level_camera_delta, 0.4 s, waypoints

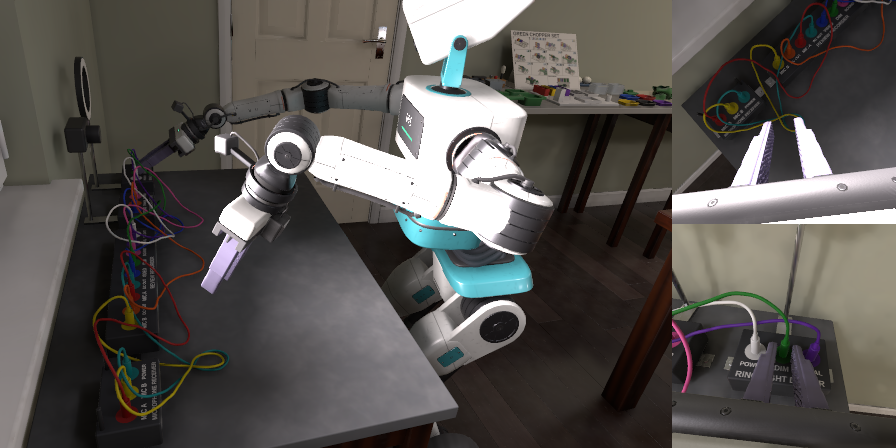R -508 588 1340, -78 58 -25, -30 0 95, 21. L -139 450 635, -41 90 13, 33 1 95, 30. Base. Camera 1370, 4 47 88, 100 -9 0

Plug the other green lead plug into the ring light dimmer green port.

R562426521504500489500 L500500500 B500500500
